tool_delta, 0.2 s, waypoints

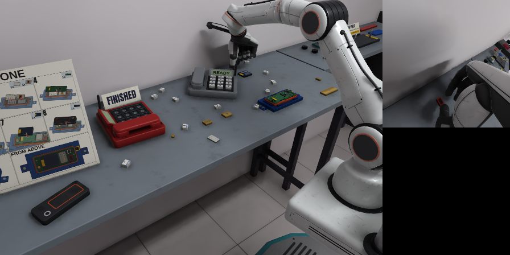R 222 600 1378, 0 100 1, 48 -1 87, 10, tips 25 44 155, 25 90 157, 9 62 105, -14 57 93, -31 55 85. Base. Camera 616, 1 56 83, 100 -2 0

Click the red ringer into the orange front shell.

R504500503500500500501t500500500i500500500m499500500r500500500l500500500 B500500500
